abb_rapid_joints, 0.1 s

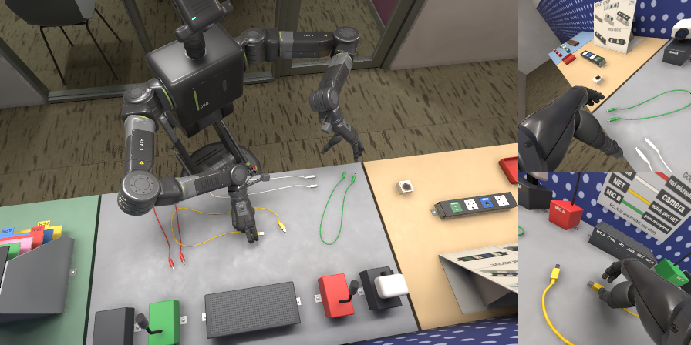R joints 103 30 -122 116 -146 83 -45, 518 -141 847, 29 5 -96, 83 -50 23, 23, tips 16 47 122, 21 85 125, 4 85 126, -9 33 67, -19 34 61. L joints 100 55 -87 117 -123 90 -74, 519 240 985, 17 -19 -97, -77 -64 0, 96, tips 15 12 123, 21 -106 124, 4 -106 125, -13 -107 122, -28 -104 102. Torso joints 244. Base. Camera 734 -307 1851, -34 28 -90, 61 79 2
T_ROB_R: MoveAbsJ [103.2,30.5,-122.3,116.2,-145.5,83.0,-45.1], vmax, fine, tool0;
T_ROB_R: g_MoveTo 23.0;
T_ROB_R: Set_thumb [16.3,47.3,121.8];
T_ROB_R: Set_index [21.1,85.4,125.2];
T_ROB_R: Set_middle [3.7,85.1,125.7];
T_ROB_R: Set_ring [-8.8,33.2,66.8];
T_ROB_R: Set_little [-19.5,34.2,60.6];
T_ROB_L: MoveAbsJ [100.2,54.7,-87.3,116.9,-123.5,89.8,-74.2], vmax, fine, tool0;
T_ROB_L: g_MoveTo 96.0;
T_ROB_L: Set_thumb [15.0,12.0,123.1];
T_ROB_L: Set_index [21.1,-105.7,124.2];
T_ROB_L: Set_middle [4.0,-106.3,125.3];
T_ROB_L: Set_ring [-12.5,-106.9,121.6];
T_ROB_L: Set_little [-28.1,-104.4,102.2];
Set_torso [244.4];
Set_base [0.0,0.0,0.0];

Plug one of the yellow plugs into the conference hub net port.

T_ROB_R: MoveAbsJ [101.7,30.1,-123.0,115.4,-147.1,82.7,-44.2], vmax, fine, tool0;
T_ROB_R: g_MoveTo 22.5;
T_ROB_R: Set_thumb [16.3,47.4,121.7];
T_ROB_R: Set_index [20.9,85.1,125.0];
T_ROB_R: Set_ring [-8.9,33.2,66.8];
T_ROB_R: Set_little [-18.9,33.8,60.9];
T_ROB_L: Set_index [21.1,-105.6,124.2];
T_ROB_L: Set_middle [4.0,-106.2,125.3];
